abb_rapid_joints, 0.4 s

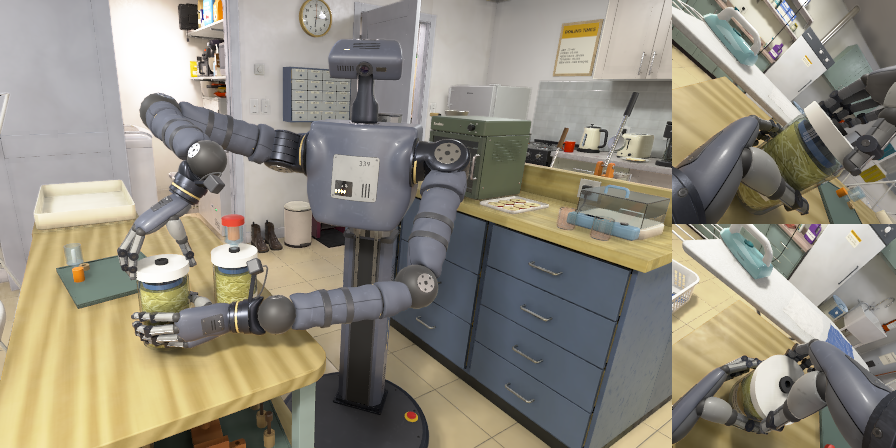R joints 117 45 -118 110 68 -83 104, 560 -250 173, 0 0 -100, 78 -62 0, 91, tips 15 -9 124, 22 96 126, 3 97 125, -13 93 122, -28 91 109. L joints 44 -1 -59 65 108 -17 15, 562 -248 87, -25 -96 -8, -97 25 1, 96, tips 15 13 123, 21 -105 124, 4 -106 125, -12 -106 121, -28 -100 105. Torso joints 683. Base. Camera 1146 287 502, -91 -29 -31, -32 95 4
T_ROB_R: MoveAbsJ [116.9,44.8,-117.6,109.9,68.5,-83.5,104.1], vmax, fine, tool0;
T_ROB_R: g_MoveTo 90.7;
T_ROB_R: Set_thumb [15.0,-9.0,124.0];
T_ROB_R: Set_index [21.5,96.3,125.7];
T_ROB_R: Set_middle [3.4,97.1,125.5];
T_ROB_R: Set_ring [-12.9,92.6,122.0];
T_ROB_R: Set_little [-27.9,91.3,108.5];
T_ROB_L: MoveAbsJ [43.6,-0.9,-58.9,64.5,107.8,-17.2,15.2], vmax, fine, tool0;
T_ROB_L: g_MoveTo 96.0;
T_ROB_L: Set_thumb [14.8,13.1,122.6];
T_ROB_L: Set_index [21.1,-104.8,124.3];
T_ROB_L: Set_middle [3.9,-105.8,125.1];
T_ROB_L: Set_ring [-12.2,-106.1,121.4];
T_ROB_L: Set_little [-27.6,-99.8,104.7];
Set_torso [682.5];
Set_base [0.0,0.0,0.0];

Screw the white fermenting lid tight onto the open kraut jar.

T_ROB_R: MoveAbsJ [117.3,44.8,-117.4,110.1,68.8,-83.9,103.9], vmax, fine, tool0;
T_ROB_R: g_MoveTo 75.5;
T_ROB_R: Set_thumb [14.1,42.1,124.0];
T_ROB_R: Set_index [20.0,70.2,126.3];
T_ROB_R: Set_middle [4.7,75.7,123.3];
T_ROB_R: Set_ring [-12.6,86.7,122.4];
T_ROB_R: Set_little [-27.9,92.1,108.2];
T_ROB_L: MoveAbsJ [43.6,-0.7,-59.0,64.9,107.7,-17.0,15.5], vmax, fine, tool0;
T_ROB_L: g_MoveTo 84.7;
T_ROB_L: Set_thumb [15.8,12.9,122.7];
T_ROB_L: Set_index [21.1,-97.4,125.8];
T_ROB_L: Set_middle [3.9,-99.4,125.3];
T_ROB_L: Set_ring [-12.1,-98.2,121.7];
T_ROB_L: Set_little [-27.5,-101.6,103.3];
